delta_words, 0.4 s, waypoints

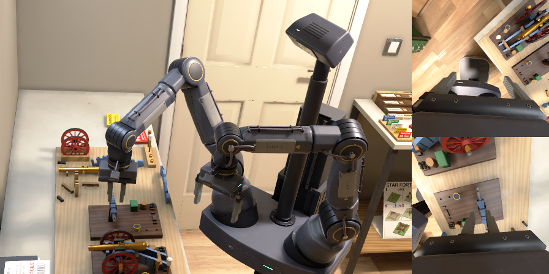R -124 1085 1419, -1 100 2, -100 -1 -8, 24. L 163 957 1254, 0 100 0, -84 0 55, 110. Base. Camera 1208, 7 50 86, 99 -14 0

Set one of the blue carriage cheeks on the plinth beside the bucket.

R right 9 up 13 away 105 tipaway 3 cw 28 tipright 1 close 3 L right 0 tipaway 0 B500500500
